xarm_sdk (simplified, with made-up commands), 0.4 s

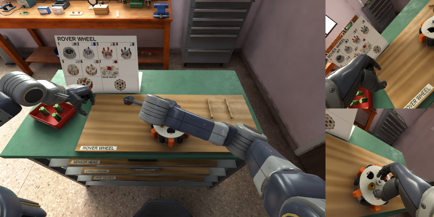R 456 -4 124, 1 0 -100, 92 -39 0, 38, tips 15 21 124, 24 73 125, 6 73 125, -10 40 66, -21 40 59. L 474 296 173, 0 0 -100, -96 26 0, 23, tips 15 -20 125, 15 -73 126, 7 -44 74, -10 -40 66, -21 -39 60. Base. Head 0 52. Camera 109 3 639, 61 0 -79, 0 -100 0
right.set_servo_cartesian([456.3, -4.4, 124.0, 179.7, -0.4, 67.3])
right.set_gripper_position(334)
right.move_thumb(14.6, 20.7, 124.1)
right.move_index(24.0, 73.3, 125.1)
right.move_middle(6.2, 73.4, 125.3)
right.move_ring(-9.8, 40.4, 66.2)
right.move_little(-20.9, 39.5, 59.4)
left.set_servo_cartesian([474.4, 296.5, 173.3, 180.0, 0.2, -105.3])
left.set_gripper_position(208)
left.move_thumb(14.7, -20.0, 124.6)
left.move_index(14.9, -73.4, 125.7)
left.move_middle(6.5, -43.6, 73.8)
left.move_ring(-9.5, -40.1, 66.1)
left.move_little(-21.2, -38.9, 59.9)
base.move(0.0, 0.0, 0.0)
head.move(0.1, 52.0)

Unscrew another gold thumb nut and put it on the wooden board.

right.set_servo_cartesian([451.0, 5.9, 123.2, 179.9, 0.0, 60.2])
right.set_gripper_position(338)
right.move_thumb(14.7, 20.4, 124.1)
right.move_index(23.9, 73.7, 125.1)
right.move_middle(6.2, 73.5, 125.3)
right.move_ring(-9.9, 40.4, 66.3)
right.move_little(-21.4, 39.5, 58.7)
left.set_servo_cartesian([474.4, 295.7, 173.5, 180.0, 0.2, -105.3])
left.set_gripper_position(206)
left.move_thumb(14.9, -20.1, 124.6)
left.move_index(14.5, -73.2, 125.8)
left.move_middle(6.4, -42.9, 73.7)
left.move_ring(-9.6, -40.1, 65.7)
left.move_little(-20.6, -38.9, 60.0)
base.move(-0.1, 0.0, 0.0)
head.move(0.2, 52.0)
